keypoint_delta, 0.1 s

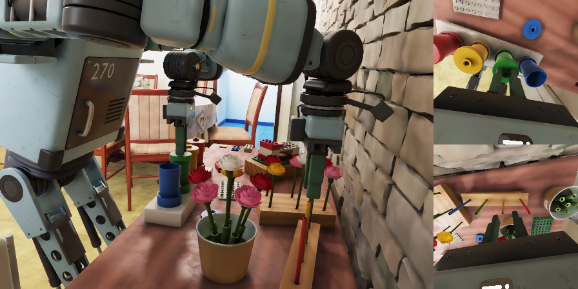R 166 195 477, 0 100 -1, -15 -1 -99, 28. L -83 227 774, 0 100 -2, -13 -2 -99, 16. Base. Camera 381, 1 26 96, 100 -4 0

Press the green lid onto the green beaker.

R500500500 L499508497503502514502499502
